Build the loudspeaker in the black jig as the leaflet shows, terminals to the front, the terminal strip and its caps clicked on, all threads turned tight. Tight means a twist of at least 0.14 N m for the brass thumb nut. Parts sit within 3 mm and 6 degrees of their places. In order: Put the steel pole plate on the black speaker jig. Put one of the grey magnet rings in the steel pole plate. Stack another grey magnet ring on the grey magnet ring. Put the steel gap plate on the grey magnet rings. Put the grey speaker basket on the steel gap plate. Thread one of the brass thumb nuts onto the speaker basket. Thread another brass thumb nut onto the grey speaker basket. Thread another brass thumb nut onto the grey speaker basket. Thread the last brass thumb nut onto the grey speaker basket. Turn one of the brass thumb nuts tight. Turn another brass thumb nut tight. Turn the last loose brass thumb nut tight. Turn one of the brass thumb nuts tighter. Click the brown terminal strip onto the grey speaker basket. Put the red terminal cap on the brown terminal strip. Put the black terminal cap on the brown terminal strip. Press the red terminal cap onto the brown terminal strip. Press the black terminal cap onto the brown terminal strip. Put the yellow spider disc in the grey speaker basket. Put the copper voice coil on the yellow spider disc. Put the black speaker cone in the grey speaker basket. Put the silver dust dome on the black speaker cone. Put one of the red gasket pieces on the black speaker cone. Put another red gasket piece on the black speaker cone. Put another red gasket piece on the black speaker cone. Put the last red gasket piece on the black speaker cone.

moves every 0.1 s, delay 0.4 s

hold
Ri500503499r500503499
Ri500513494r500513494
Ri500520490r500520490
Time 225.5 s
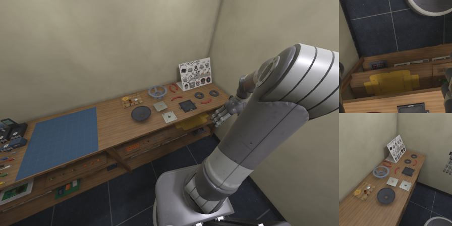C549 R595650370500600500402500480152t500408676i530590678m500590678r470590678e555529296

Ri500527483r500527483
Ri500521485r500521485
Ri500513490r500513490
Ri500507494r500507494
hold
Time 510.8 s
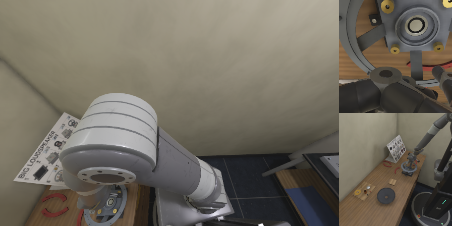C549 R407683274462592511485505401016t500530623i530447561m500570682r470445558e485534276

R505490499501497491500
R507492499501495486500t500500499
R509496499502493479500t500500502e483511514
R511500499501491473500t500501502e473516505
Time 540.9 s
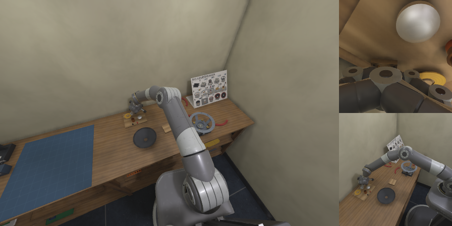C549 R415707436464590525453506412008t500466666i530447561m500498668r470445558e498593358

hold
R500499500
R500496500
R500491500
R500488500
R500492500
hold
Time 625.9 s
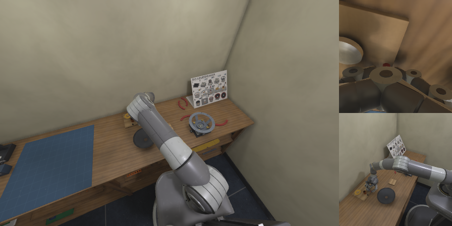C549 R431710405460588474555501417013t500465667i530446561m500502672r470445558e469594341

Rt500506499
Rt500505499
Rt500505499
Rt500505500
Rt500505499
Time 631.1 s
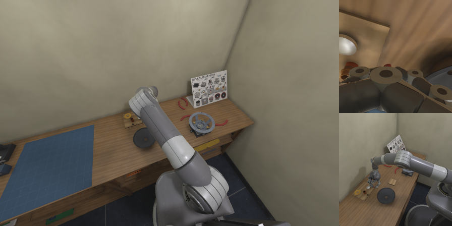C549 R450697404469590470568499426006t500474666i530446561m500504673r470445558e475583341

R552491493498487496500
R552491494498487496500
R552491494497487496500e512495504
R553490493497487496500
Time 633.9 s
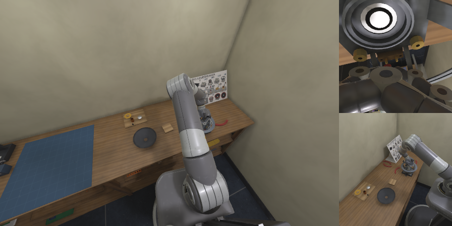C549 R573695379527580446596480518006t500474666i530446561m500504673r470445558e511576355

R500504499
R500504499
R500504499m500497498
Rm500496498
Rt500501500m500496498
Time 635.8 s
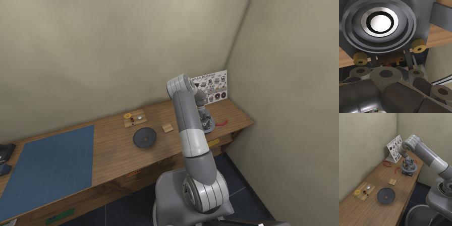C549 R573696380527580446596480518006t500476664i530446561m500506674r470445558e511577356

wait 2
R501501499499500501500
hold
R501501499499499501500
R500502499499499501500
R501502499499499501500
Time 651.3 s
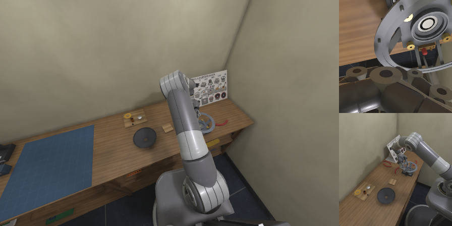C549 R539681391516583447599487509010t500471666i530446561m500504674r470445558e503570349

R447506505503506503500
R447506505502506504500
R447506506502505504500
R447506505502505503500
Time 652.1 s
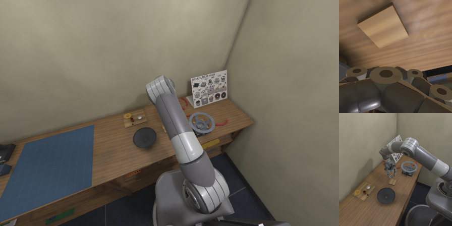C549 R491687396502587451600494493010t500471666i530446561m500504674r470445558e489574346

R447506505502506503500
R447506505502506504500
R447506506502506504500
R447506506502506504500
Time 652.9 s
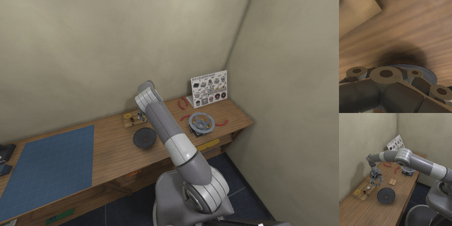C549 R446692400487589455597503477010t500471666i530446561m500504674r470445558e477588345

R471524504501504503500
R488525502
R498517502
R501507501
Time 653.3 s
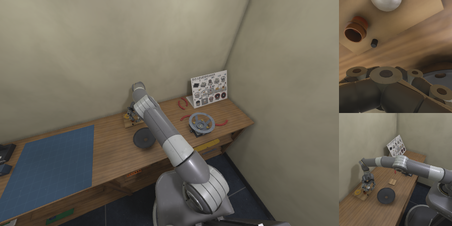C549 R422698403480588458595507470010t500471666i530446561m500504674r470445558e473602346

hold
hold
hold
hold
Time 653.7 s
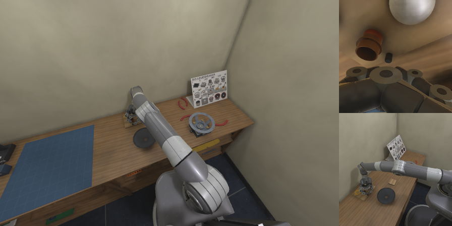C549 R421704403478588458595508469010t500471666i530446561m500504674r470445558e473609347

Rt500496501
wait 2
Rt500497500
hold
Rt500498500
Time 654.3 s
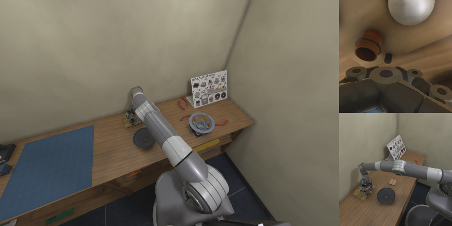C549 R421704403478588458595509469013t500468666i530446561m500504674r470445558e473608347

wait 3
Rt500506499
hold
hold
Rt500505499
hold
hold
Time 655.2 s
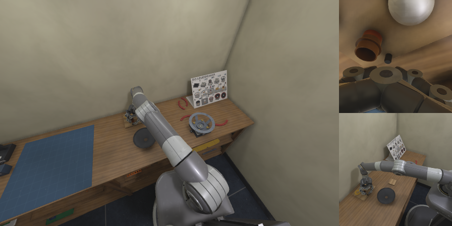C549 R421704403478588458595509469011t500470666i530446561m500504674r470445558e473608347

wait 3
R499502501503498498500
R499504503505496497500
R498506502505497497500
R500508502503498497500
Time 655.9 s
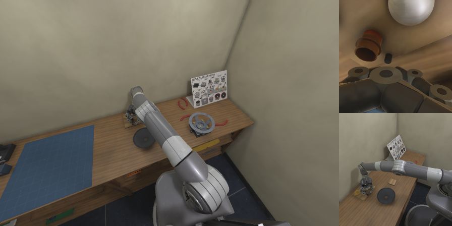C549 R421704403478588458595509469007t500473665i530446561m500504674r470445558e473608347

R501507501
R501505500501499500500
R500502500
hold
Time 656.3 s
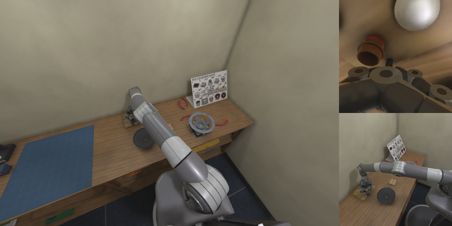C549 R421708404484591463596506474007t500473665i530446561m500504674r470445558e471609346

hold
hold
hold
Rt500504500m500498499
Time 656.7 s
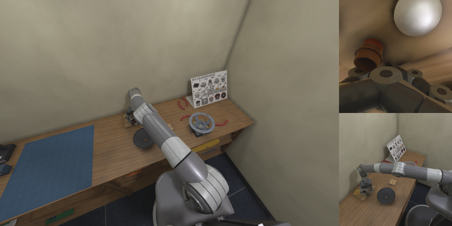C549 R421709404484592463596506474007t500473665i530446561m500504674r470445558e470610346

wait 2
Rt500502499m500499499
Rt500502499m500498499
Rm500497498
Rt500502499
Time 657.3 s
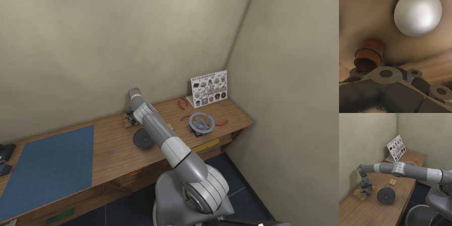C549 R421709404484592464596506474004t500476665i530446561m500503673r470445558e470610346

Rm500496498
Rt500503499
hold
hold
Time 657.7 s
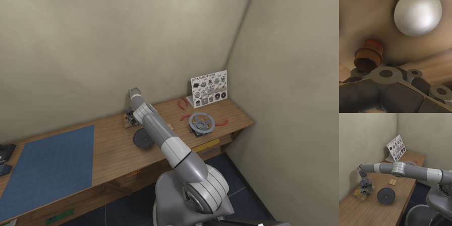C549 R421709404484592464596506474003t500477665i530446561m500503673r470445558e470610346

Rt500505499
Rm500496498
hold
Rm500496498
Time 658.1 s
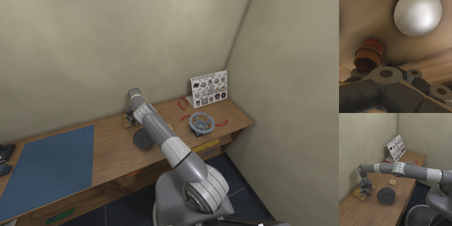C549 R421709404484592464596506474002t500477665i530446561m500503672r470445558e470610346

Rt500503499
Rt500502499
hold
hold
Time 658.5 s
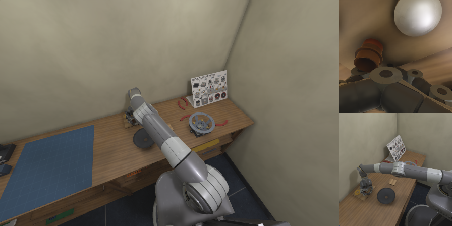C549 R421708404484592464596506474003t500477666i530446561m500504673r470445558e470610346

hold
R500499500
R500498500
R500497500
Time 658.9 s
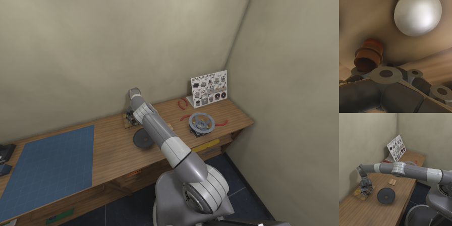C549 R421708404484592464596507474003t500477666i530446561m500504673r470445558e470610346

R500497500
R500498500
Rm500496498
hold
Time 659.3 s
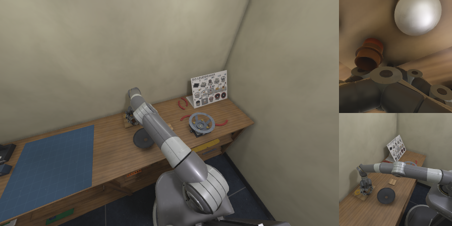C549 R421708404484592464596506474003t500477666i530446561m500503673r470445558e470609346

hold
hold
hold
hold
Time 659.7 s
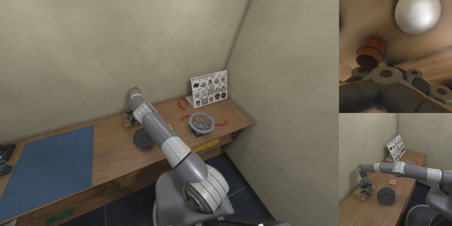C549 R421707404484592464596506474002t500477666i530446561m500502672r470445558e470609346

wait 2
R502488499
R507477499500499500500
R523476498500496500500
R541483497500492501500
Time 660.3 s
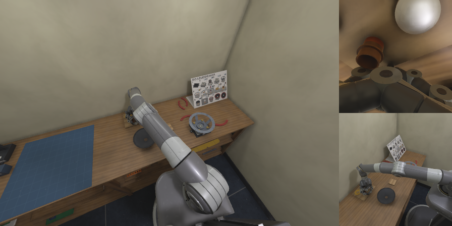C549 R421707404484592463596506474002t500477666i530446561m500502672r470445558e471609346

R550488497499491501500
R553490496499490501500
R553492496499489501500
R553492496499490501500
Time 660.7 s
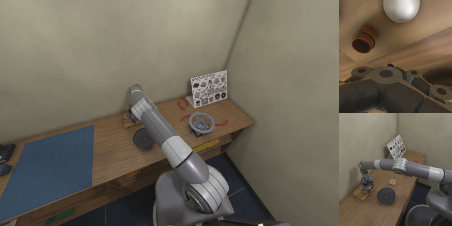C549 R430699403485592463598508480002t500477666i530446561m500502672r470445558e472596344

R553492496499490501500e514481500
R554492495499489501500e515483501
R553492495499489500500
R553492497499490501500
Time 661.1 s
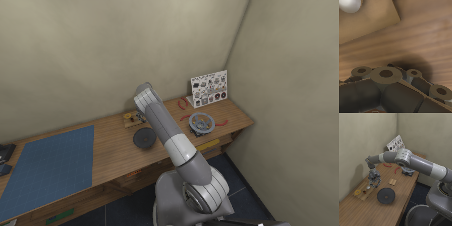C549 R456694401489591461599510496002t500477666i530446561m500502672r470445558e479584344

R554492497498490501500
R554492496498490501500
R553492496498490501500
R553492496499490501500
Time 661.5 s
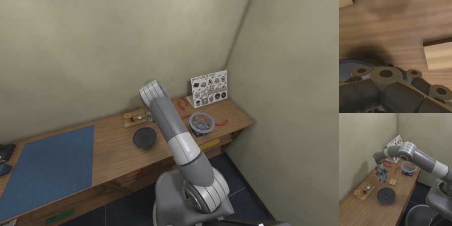C549 R476691399492591459599513510002t500477666i530446561m500502672r470445558e486575345

R553492496498490501500
R553492496498490502500
R553492496498490502500
R552492496498490501500
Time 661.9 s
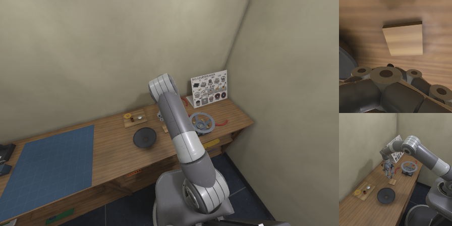C549 R500687397497590456596515524002t500477666i530446561m500502672r470445558e496569346

R552492496498491501500
R552492496498491502500
R553492496498490502500
R552492496498490502500
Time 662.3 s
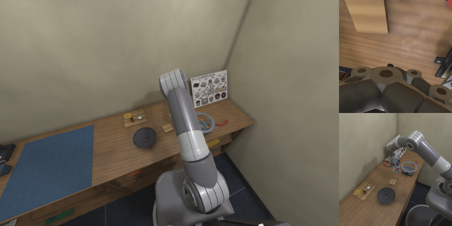C549 R523684395501589454590519538002t500477666i530446561m500502672r470445558e506566348

R551492496498490502500
R552492496498490502500
R553493495497491502500
R550498495497492501500
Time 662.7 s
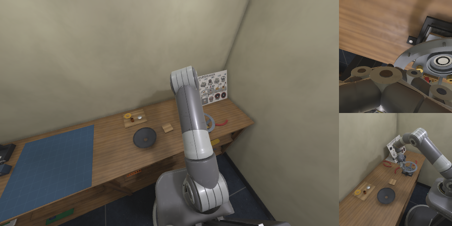C549 R546680393504588452583524550002t500477666i530446561m500502672r470445558e517564349

R535516493498494501500
R518532491
R509535487
R506528485501499499500
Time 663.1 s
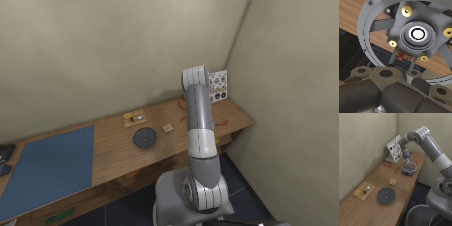C549 R569678391508586450575529560002t500477666i530446561m500502672r470445558e527565351

R505520485
R504514489
R502507495
R500502498
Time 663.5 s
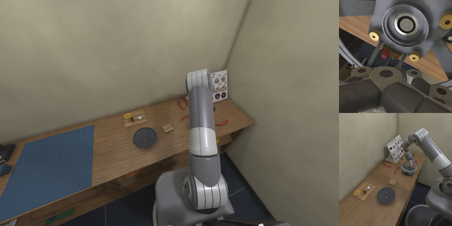C549 R575691386508586449573530562002t500477666i530446561m500502672r470445558e530570354

hold
hold
hold
R500501500
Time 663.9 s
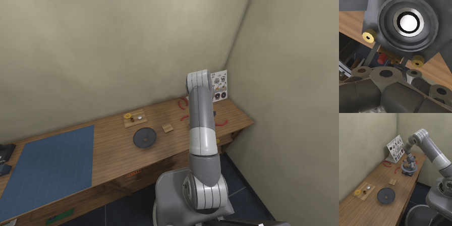C549 R576695383509586450573529562002t500477666i530446561m500502672r470445558e531570355

R500503500
R500503501
R500503501
R500502500
R500502499
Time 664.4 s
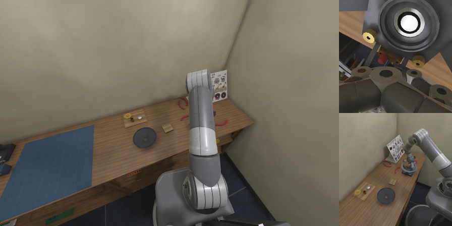C549 R576696383509586450573529562002t500477666i530446561m500502672r470445558e531571355

hold
hold
hold
hold
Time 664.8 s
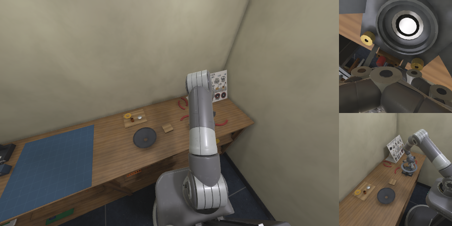C549 R576696383509586450573529562002t500477666i530446561m500502672r470445558e531571355

hold
Rt500497500m500501501
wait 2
Ri500500499m500501501
Rt500500499i500500499
Ri500500501
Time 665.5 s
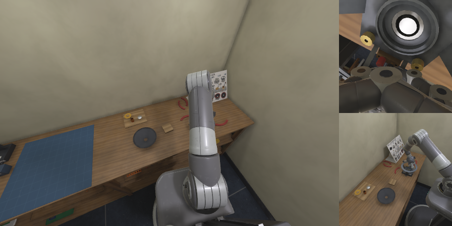C549 R576697383509586450573529562004t500475666i530446561m500503672r470445558e531571355

Ri500501500m500502501
Ri500501500
Ri500500499
Rm500503501
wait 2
R498494505t500498503m500503503
R496486511
R494477515m500500501
R493470516t500500501m500498499
R495461513t500501500m500498498
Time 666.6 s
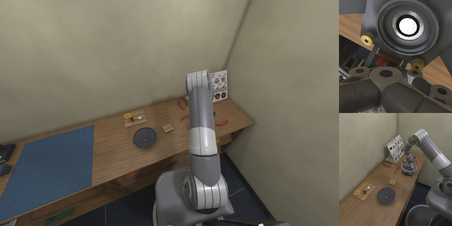C549 R576696384509586450573529562008t500474666i530446562m500505674r470445558e530571355

R497456508
R498463504
R499474501
R500487500
